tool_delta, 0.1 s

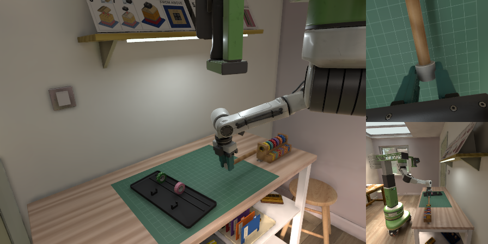R 165 516 865, 13 99 10, 61 0 -80, 30. Base. Camera 582, -2 33 94, 100 5 0

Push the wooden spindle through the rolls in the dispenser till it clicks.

R513501505500500500470 B500500500
